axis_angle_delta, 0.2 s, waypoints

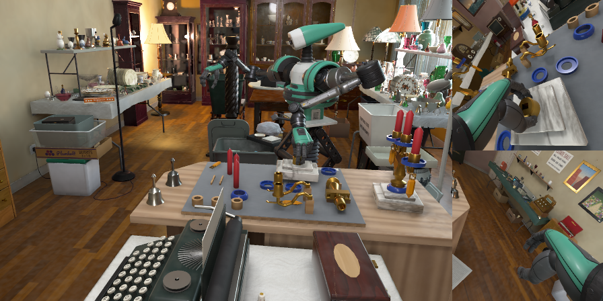R 501 -230 322, 26 5 -97, 95 17 26, 40, tips 15 19 124, 24 74 125, 6 74 126, -10 40 65, -21 39 60. L 284 471 93, 0 0 -100, -15 -99 0, 34, tips 15 -21 125, 24 -71 125, 6 -71 126, -10 -43 56, -22 -42 51. Base. Camera 976 1735 609, -27 -91 -32, -96 28 0

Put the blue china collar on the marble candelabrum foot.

right position: -0.1 -0.2 0.0; rotation: 0.95 -0.31 0.00 0.1; gripper: 4.0; thumb: 0.0 -0.1 0.0; index: 0.0 0.1 0.0; middle: 0.0 0.1 0.0; ring: 0.0 0.0 0.0; little: 0.0 0.0 0.0
left position: 0.0 -0.1 0.6; rotation: 0.13 -0.04 0.99 3.7; gripper: 1.9; thumb: 0.3 -3.1 -1.0; index: -0.2 1.6 -0.5; middle: 0.0 1.5 -0.6; ring: 0.0 0.1 0.0; little: 0.1 0.1 0.1
base: 0.0 0.0 0.0
